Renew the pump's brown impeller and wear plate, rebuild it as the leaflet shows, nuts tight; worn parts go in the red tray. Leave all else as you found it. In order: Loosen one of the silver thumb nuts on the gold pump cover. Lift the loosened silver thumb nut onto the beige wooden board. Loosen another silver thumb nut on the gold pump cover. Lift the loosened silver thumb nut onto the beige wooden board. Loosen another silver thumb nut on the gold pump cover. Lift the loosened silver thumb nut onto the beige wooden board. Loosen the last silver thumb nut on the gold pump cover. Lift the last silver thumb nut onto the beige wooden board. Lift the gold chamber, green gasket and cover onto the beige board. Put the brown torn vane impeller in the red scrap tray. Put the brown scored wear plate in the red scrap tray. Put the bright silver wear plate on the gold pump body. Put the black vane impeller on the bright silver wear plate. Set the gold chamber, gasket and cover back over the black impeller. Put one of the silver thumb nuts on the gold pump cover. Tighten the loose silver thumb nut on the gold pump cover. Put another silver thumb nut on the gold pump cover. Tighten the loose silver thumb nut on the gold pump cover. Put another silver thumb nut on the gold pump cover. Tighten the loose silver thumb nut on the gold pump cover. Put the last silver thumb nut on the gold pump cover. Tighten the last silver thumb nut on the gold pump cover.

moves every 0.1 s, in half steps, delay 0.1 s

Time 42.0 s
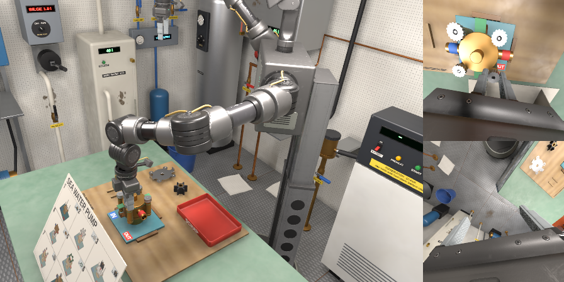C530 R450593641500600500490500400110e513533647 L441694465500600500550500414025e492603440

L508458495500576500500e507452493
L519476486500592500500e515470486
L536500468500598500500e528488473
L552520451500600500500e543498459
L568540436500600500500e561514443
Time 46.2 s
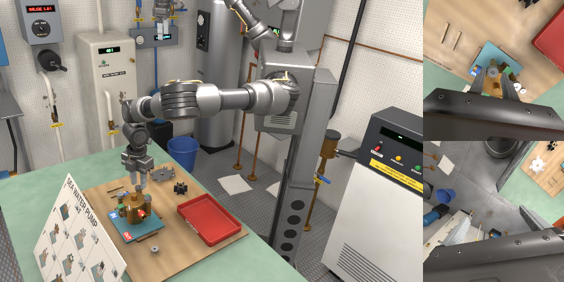C530 R450593641500600500490500400110e513533647 L444693490500600500577500436034e482591455

hold
hold
L501498502
hold
hold
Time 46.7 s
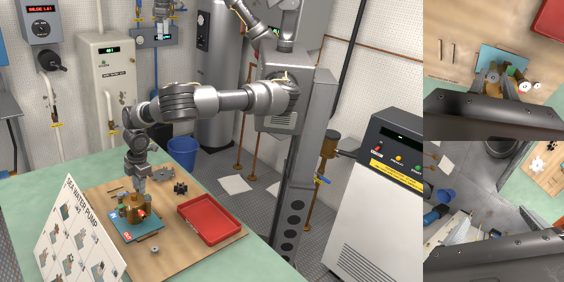C530 R450593641500600500490500400110e513533647 L444696490500600500566500425034e482592456

L500500500503500501466
L499498503503492501500
L499498503502450499500
L499498503500404500500
L501498502500376500500
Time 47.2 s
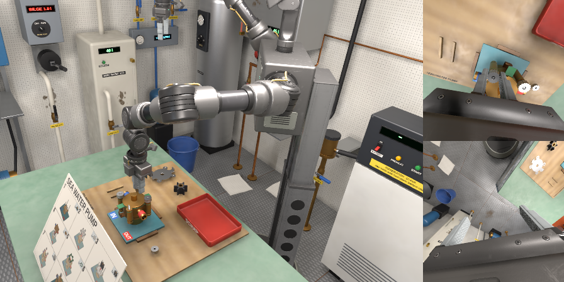C530 R450593641500600500490500400110e513533647 L444696490500600501581500441025e482593454

L501498502500372500500
L501498502500370500500
L501498502500370500500e503516493
L501498502500370500500
L501498502500370500500
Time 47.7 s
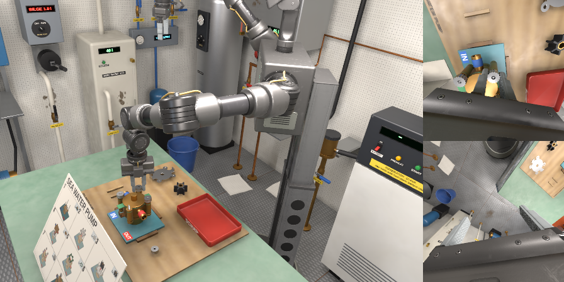C530 R450593641500600500490500400110e513533647 L444696490500600500589500546025e483598452

L501498502500370500500
L501498502500370500500e501516494
L501498502500372500500
L501498502500370500500e500504500
L501498502500372500500e498496501
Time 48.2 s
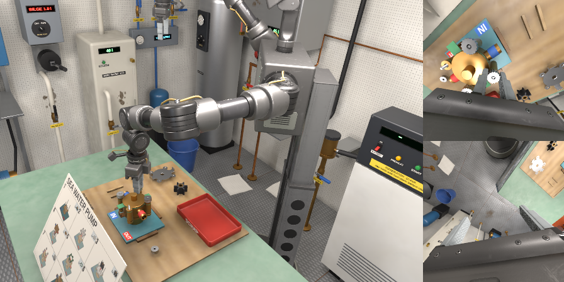C530 R450593641500600500490500400110e513533647 L444696490500600500496500600025e483603451

L501498502500372500500
L501498502500370500500e500498500
L502498503500370500500
L502498503500370500500e497494499
L502498503500370500500e497494499
